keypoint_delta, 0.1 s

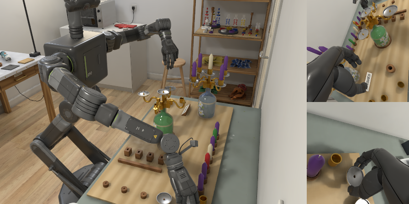R 104 761 654, 0 100 0, 48 0 -88, 49, tips 15 13 124, 24 76 125, 6 78 125, -10 40 64, -21 40 57. L 67 515 1369, 0 100 0, -33 0 94, 47, tips 14 -16 124, 24 -78 125, 6 -77 125, -10 -40 66, -21 -39 60. Base. Camera 1571, -1 48 88, 100 2 0

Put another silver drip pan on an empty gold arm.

R499480515506500488491501514t501511499i499492499m500494499r500500497l501501498 L500500500502500496499500504t500500500i500500500m500500500r500499499l500500500 B500500500
